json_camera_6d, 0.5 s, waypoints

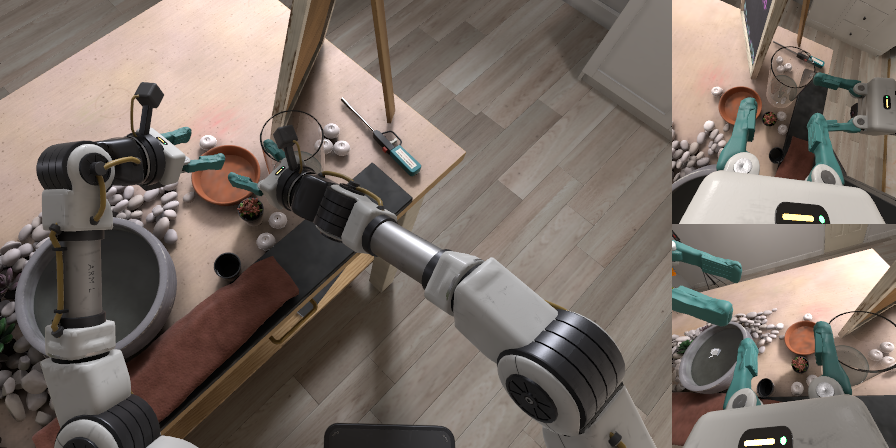R -128 -94 754, -71 -41 57, 65 -70 30, 63. L -204 -112 714, 49 -26 83, 76 59 -26, 57. Camera 944, 0 -40 -92
{"right": {"position": [-0.128, -0.094, 0.754], "rotation": [-0.276, -0.585, -0.763, 0.648, -0.699, 0.302], "gripper": 0.063}, "left": {"position": [-0.204, -0.112, 0.714], "rotation": [0.424, -0.764, -0.487, 0.764, 0.590, -0.262], "gripper": 0.057}}

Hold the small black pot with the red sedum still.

{"right": {"position": [-0.128, -0.041, 0.877], "rotation": [-0.276, -0.585, -0.762, 0.648, -0.699, 0.302], "gripper": 0.063}, "left": {"position": [-0.204, -0.059, 0.836], "rotation": [0.423, -0.764, -0.487, 0.764, 0.590, -0.262], "gripper": 0.057}}
